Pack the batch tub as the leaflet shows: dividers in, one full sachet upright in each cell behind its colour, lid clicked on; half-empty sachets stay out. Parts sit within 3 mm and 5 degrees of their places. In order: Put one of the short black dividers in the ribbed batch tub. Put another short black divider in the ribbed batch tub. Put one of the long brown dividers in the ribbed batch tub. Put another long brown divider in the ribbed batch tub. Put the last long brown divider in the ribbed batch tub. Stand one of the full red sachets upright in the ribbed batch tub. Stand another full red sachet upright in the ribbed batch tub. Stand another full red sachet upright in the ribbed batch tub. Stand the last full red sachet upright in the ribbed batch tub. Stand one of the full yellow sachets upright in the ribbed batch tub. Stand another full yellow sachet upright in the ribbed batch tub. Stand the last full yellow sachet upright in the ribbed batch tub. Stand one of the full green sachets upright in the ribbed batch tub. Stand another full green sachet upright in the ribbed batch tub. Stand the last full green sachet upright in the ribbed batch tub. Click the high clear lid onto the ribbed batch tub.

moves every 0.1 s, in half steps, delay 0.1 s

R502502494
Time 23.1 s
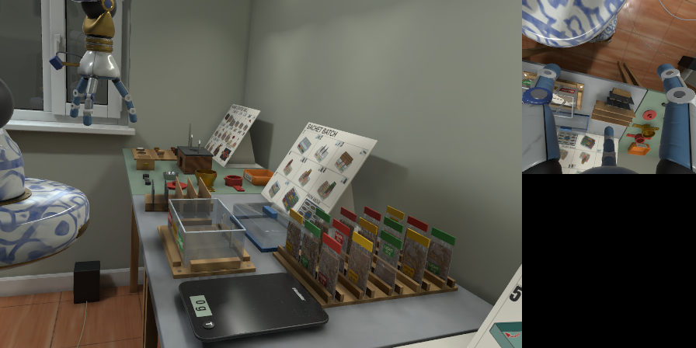C512 R404524489500600501491499600142t500418647i571541647m429541647e361434420

R514504500498506500500t500506500i495497500m505497500
R524504508498516502500t500512500i490494500m510494500
R526506514500522502500t500511500i490494500m510494500
R522506518500522500500t500509499i491495499m509495499
R516504518500522500500t500506500i491495500m509495500
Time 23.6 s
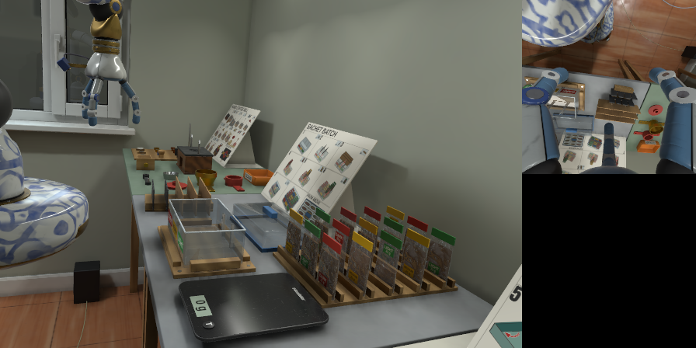C512 R409525493499600500505500600121t500431647i559534647m441534647e369433424

R516504518500524500500t500505500i490495500m510495500
R516506516500524500500t500506500i490494500m510494500
R518508516500522500500t500507500i490494500m510494500
R518508516500522500500t500508500i490494500m510494500
R520508516500522500500t500508500i490494500m510494500
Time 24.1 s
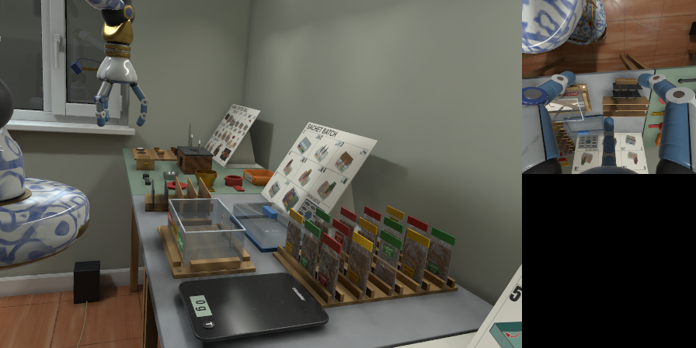C512 R413527500500600500527500596092t500441647i545526647m455526647e379432427

R520510518500522500500t500508500i490494500m510494500
R520512518500520500500t500508500i490494500m510494500
R518512518502520500500t500509500i489494500m511494500
R518512516502522500500t500510500i489494500m511494500
R518514516502520500500t500512500i489494500m511494500
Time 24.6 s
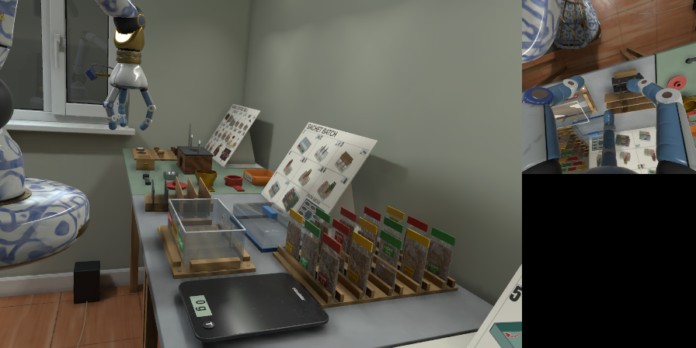C512 R417530507500600500547500588060t500455647i530517647m470517647e391434432

R520516514500520500500t500512500i489494500m511494500
R518516516500520500500t500512500i489494500m511494500
R518518516502518500500t500513500i495497500m505497500
R518518516502518500500t500513500i495497500m505497500
R518518514500518500500t500512500
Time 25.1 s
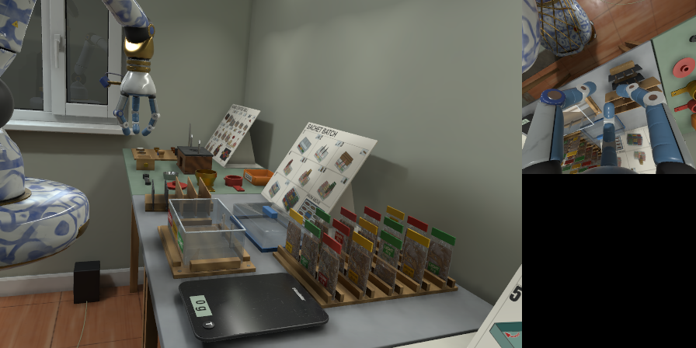C512 R422534513500600500562500578028t500474647i518510647m482510647e400437437

R516520514500518500500t500505498i490494496m510494496
R516520514502518500500t500502500i499499500m501499500
R516520512502516500500t500502500i501500500m499500500
R516522512502516500500
R514526512502518502500
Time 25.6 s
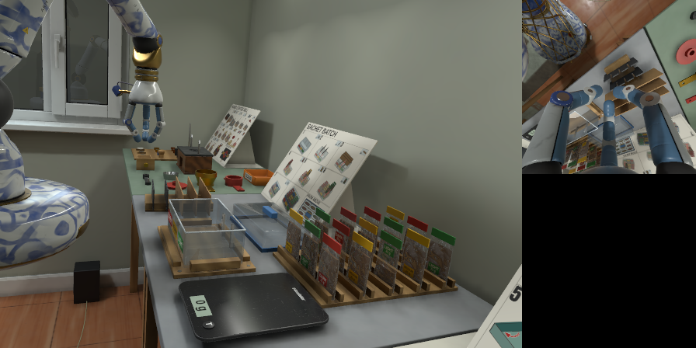C512 R426540518500600500575500567018t500481647i515508646m485508646e406440442

R514526510500518500500
R514526508500518500500
R512528506502518500500
R510530506502518500500
R510530504500516500500
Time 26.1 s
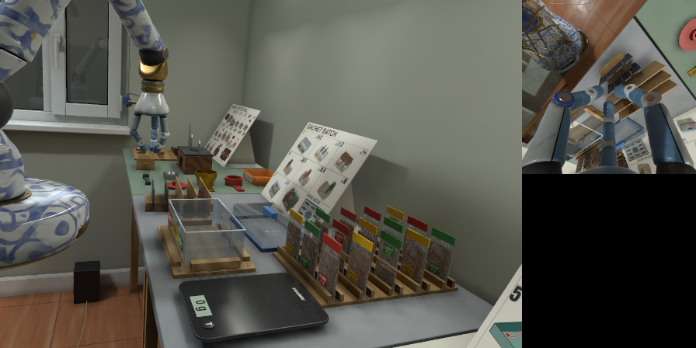C512 R428548521500600500585500552019t500482646i515509647m485509647e411444448

R510530504500516500500
R508530502502516500500
R506530500502516500500
R508532500502514500500
R506532500500512500500
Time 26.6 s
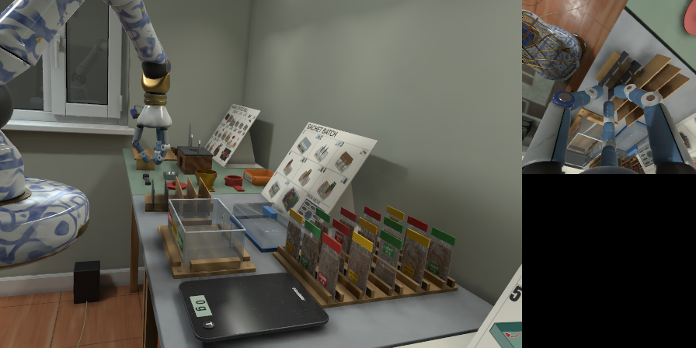C512 R430556523501600500592499539019t500482646i515509647m485509647e414447452

R506530500500512500500
R506532498502510500500
R504532498502508502500
R504532498500506502500
R504532498
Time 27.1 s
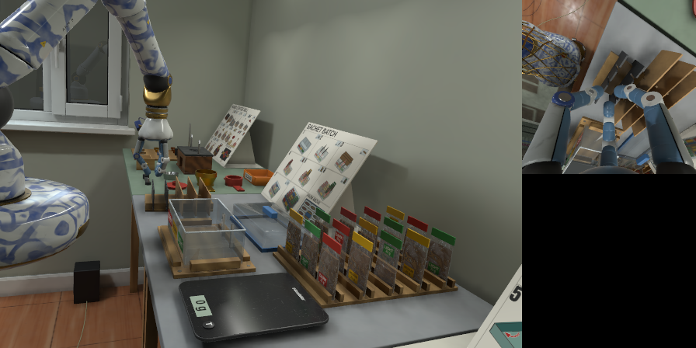C512 R431565524500600500595500530019t500482646i515509647m485509647e416450456

R504522498
R504510496
hold
hold
hold
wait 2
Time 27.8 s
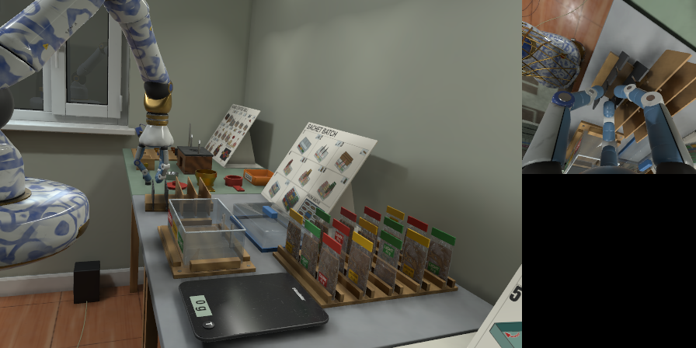C512 R431568523500600500595500530019t500482646i515509647m485509647e417451457

R504502496
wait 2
R502504496500502500500
R500516500
R498528504500504500500
R498532504
R500530500
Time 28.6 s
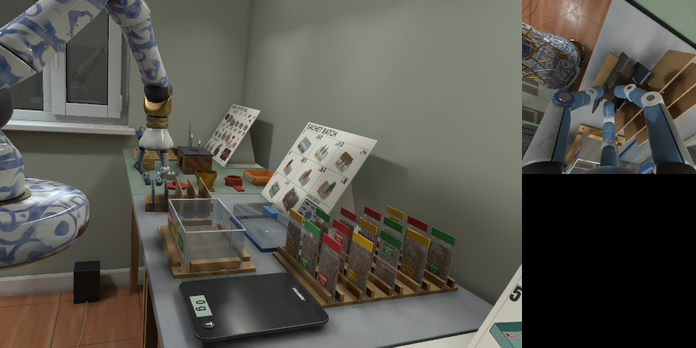C512 R431572524500600500596500528019t500482646i515509647m485509647e418454460

R502520496502500500500
hold
hold
Rt500502500i498499500m503499500
Rt500505500i496498500m504498500
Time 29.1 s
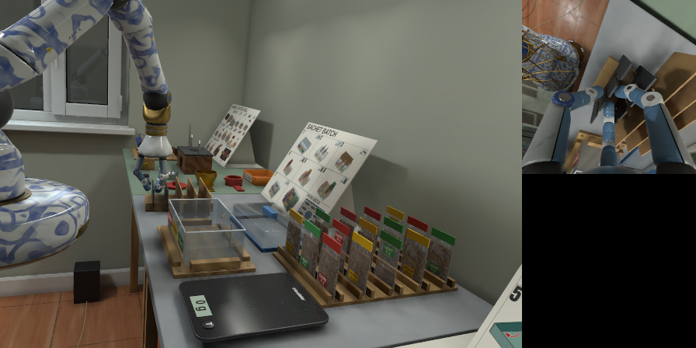C512 R431575524501600500596499528018t500482646i515508647m485508647e418455461

Ri496498500m504498500
Rt500505500i495498500m505497500
Rt500505500i495497500m505497500
Rt500505500i495497500m505497500
Rt500499500i495497500m505497500
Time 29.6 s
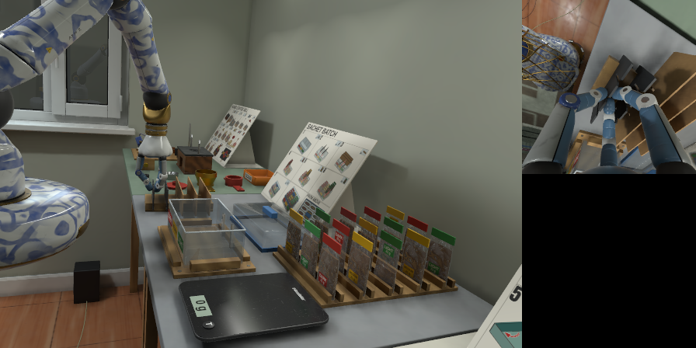C512 R431575524501600500596499528005t500489647i509506647m491506647e418455461

Rt500501499i499499499m504497499
Rt500510494i489493492m511493492
Rt500520489i479488484m520488484
Rt500525485i473484477m526484477
Rm525484478
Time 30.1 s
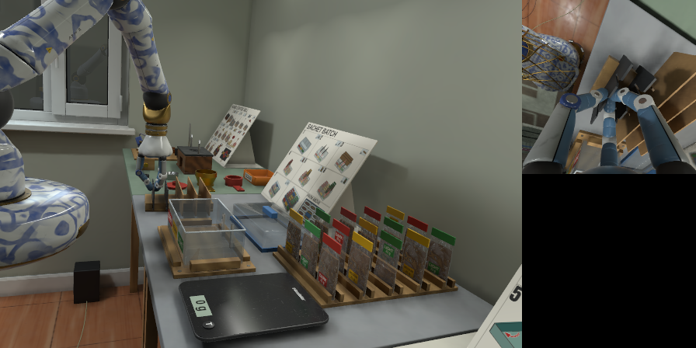C512 R431575524500600500596499528000t500491646i505504645m495504646e418455461

Rt500522486
Rm526484478
hold
R502496498
R502476498
R502452496
R502428496
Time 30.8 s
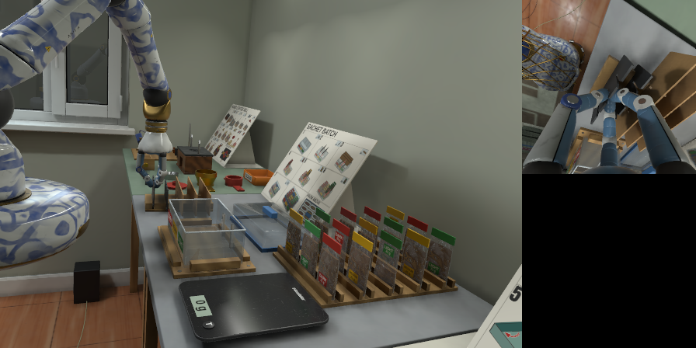C512 R431569524501600501596499528000t500491646i505504645m495504646e417452459

R504416494500498502500
R514424480500486502500
R524442466500474500500
R533468458498468500500
R535490454498466500500e524510492
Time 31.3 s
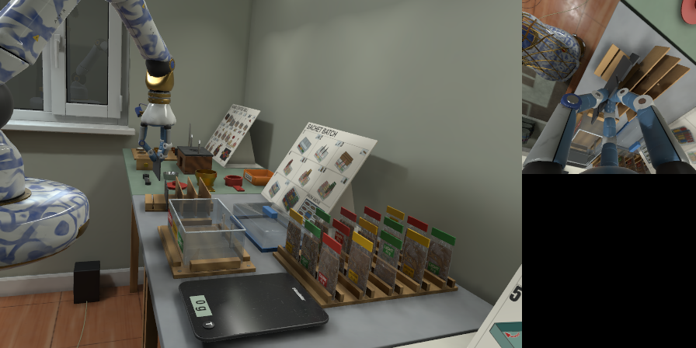C512 R435551519501600501590499544000t500491646i505504645m495504646e412444448

R537500452500464502500e528512492
R537502450500462502500
R535504450500462500500
R535504452500464500500
R537504452500464500500
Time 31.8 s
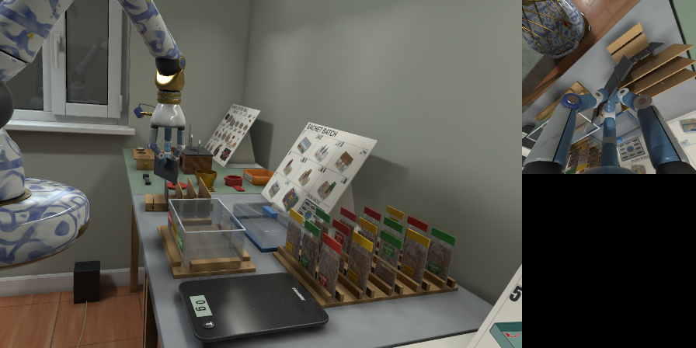C512 R444552506500600501569499572000t500491646i505504645m495504646e416443439

R537504452498464500500
R535504452498464500500
R535504452500464500500
R537504452500464500500
R535504452500462500500
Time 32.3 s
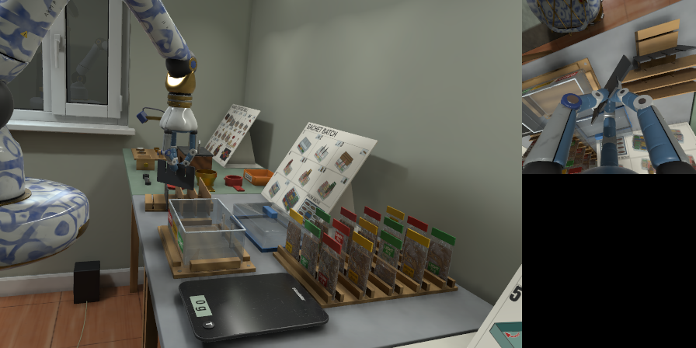C512 R453552494500600501541499591000t500491646i505504645m495504646e418443431

R535506450500462500500
R535504450500464500500
R535504452498464500500
R535504452498464500500
R535504452500464500500
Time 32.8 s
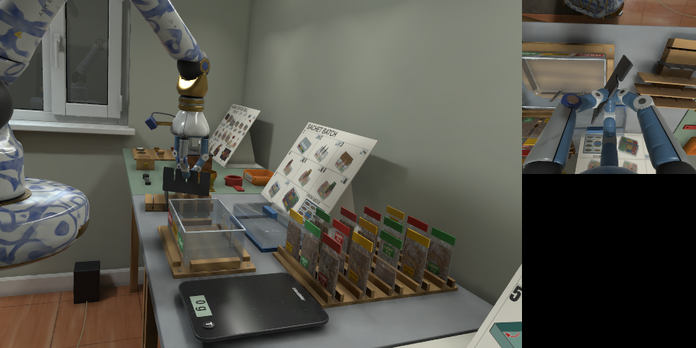C512 R462553482500600500506500600000t500491646i505504645m495504646e422444423

R535504452500464500500e526516486
R537504452500464500500
R535506452500464500500
R533504454500466500500
R529504460500470500500
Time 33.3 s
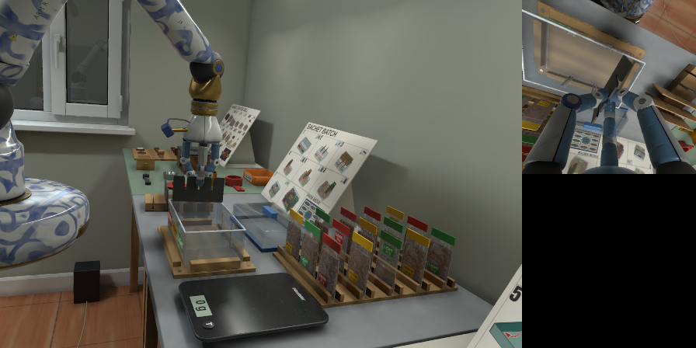C512 R471553469499600501472499596000t500491646i505504645m495504646e425447414

R518504476500482498500
hold
R500502498498500500500
R502502496
hold
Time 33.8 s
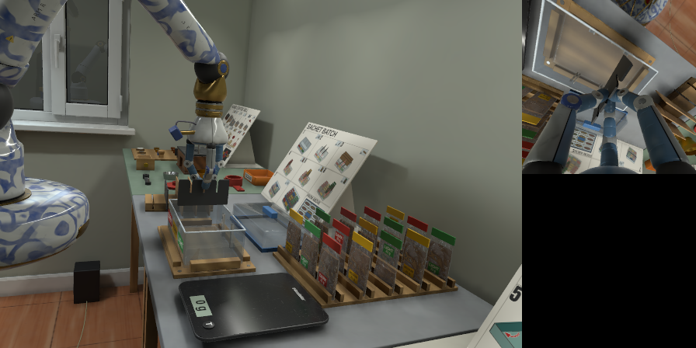C512 R473554467500600500464500593000t500491646i505504645m495504646e426447412

R502502496
hold
R498506500500502500500
R492512502502504500500
R492518502502504498500
R498526500
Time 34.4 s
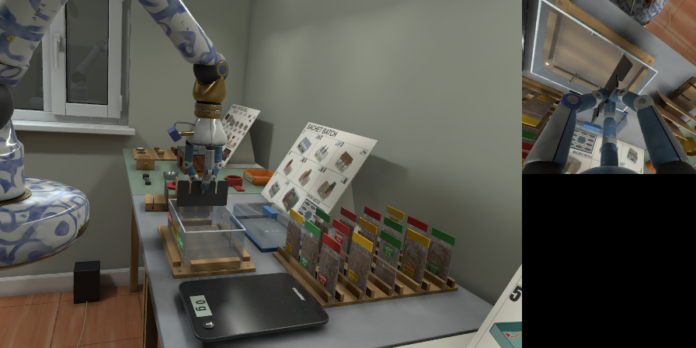C512 R472555467500600500466500594000t500491646i505504645m495504646e426447413

R502532498
R502534496
R502534496
R502536498
R502538498
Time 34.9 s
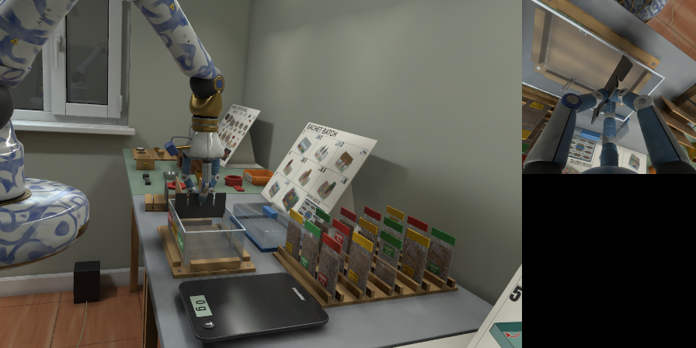C512 R471564468501600501467500594000t500491646i505504645m495504646e431451414

R502540496
R502538496
R502530496
R502520496
R502510498
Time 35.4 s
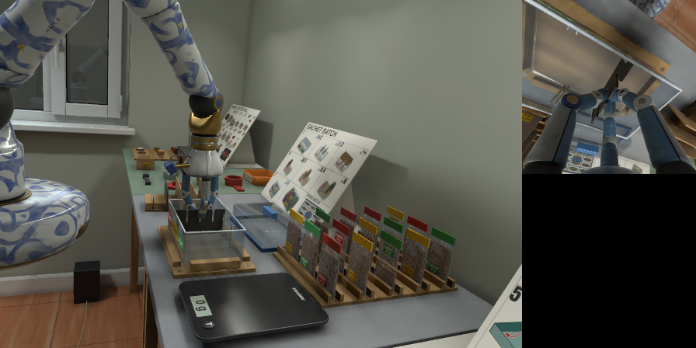C512 R471573467501600500467500594000t500491646i505504645m495504646e435454416

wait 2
Rt500516490i480488485m520487484
Rt500506497i493496496m507495496
Rt500499500i501500500m499500500
Rt500499500i501501500m499501500
Rt500499499i501501499m499501499
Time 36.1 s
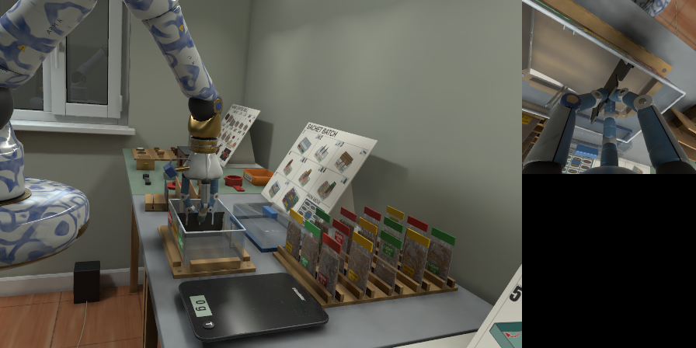C512 R471573467501600501467500594002t500489646i507505646m494505647e435454416

Rt500499499i502501499m498501499
Rt500497500i502501500m497501500
Rt500497500i502501500
Rt500499500
Ri502501500m497501500
Rt500500501i503501501
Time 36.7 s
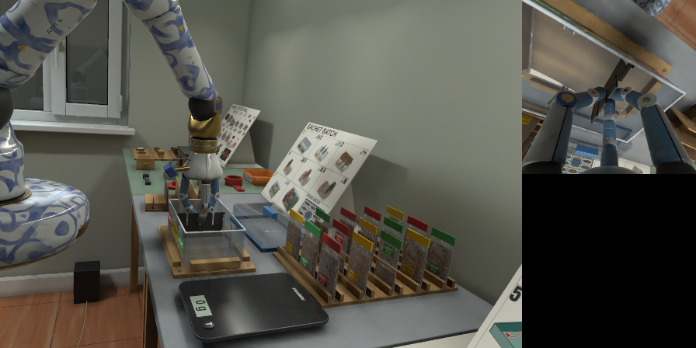C512 R471573467501600501467500594009t500486646i509507645m490507646e435454416

hold
Ri502500501
R502498496t500499500m499500501
R502480496
R502460500500502502500i501500500
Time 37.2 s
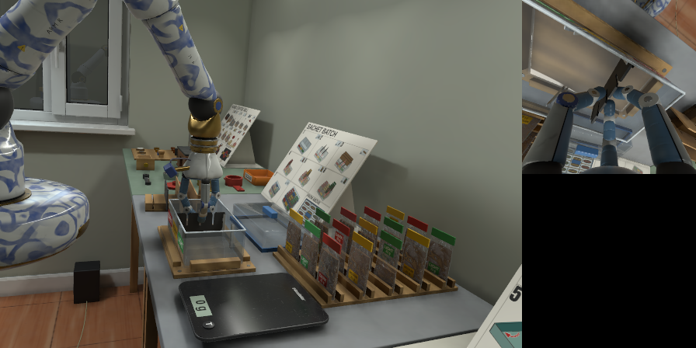C512 R471572467501600500467500594013t500485647i512507646m488508647e434453415

R496446510500510502500
R490444520500518500500t500498500i503501500m498501500
R484464530500526500500t500497500i503502500m497501500
R480488538500532502500
R479500542502534502500
